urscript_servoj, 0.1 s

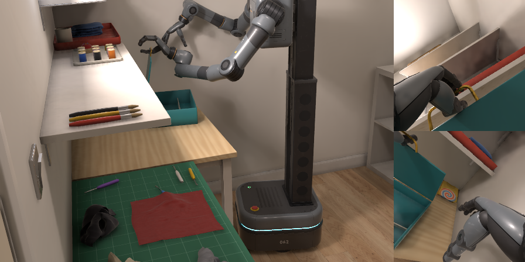R joints 12 53 6 114 -131 85 -161, 532 -290 1094, 0 0 -100, 100 0 0, 96, tips 17 -13 122, 29 106 124, 6 107 125, -18 107 121. L joints 35 16 -49 74 -89 -61 114, 683 -5 1152, 98 9 -16, -16 -3 -99, 21, tips 17 -27 123, 25 -64 124, 6 -65 125, -14 -65 121. Torso joints 758. Base. Camera 422 2197 1581, 1 -93 -38, -100 2 -6
servoj([0.2176, 0.9306, 0.1057, 1.9883, -2.2938, 1.4850, -2.8113]) # right
rq_move(0) # right
set_thumb([0.017, -0.013, 0.122]) # right
set_index([0.029, 0.106, 0.124]) # right
set_middle([0.006, 0.107, 0.125]) # right
set_ring([-0.018, 0.107, 0.121]) # right
servoj([0.6074, 0.2716, -0.8599, 1.2914, -1.5509, -1.0719, 1.9819]) # left
rq_move(199) # left
set_thumb([0.017, -0.027, 0.123]) # left
set_index([0.025, -0.064, 0.124]) # left
set_middle([0.006, -0.065, 0.125]) # left
set_ring([-0.014, -0.065, 0.121]) # left
set_torso([0.758])
set_base([0.000, 0.000, 0.0000])

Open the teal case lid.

servoj([0.2183, 0.9301, 0.1048, 1.9873, -2.2943, 1.4847, -2.8115]) # right
servoj([0.6148, 0.2711, -0.8647, 1.2691, -1.5623, -1.0761, 2.0019]) # left
rq_move(218) # left
set_thumb([0.017, -0.031, 0.123]) # left
set_index([0.025, -0.060, 0.124]) # left
set_middle([0.006, -0.061, 0.125]) # left
set_ring([-0.014, -0.061, 0.121]) # left
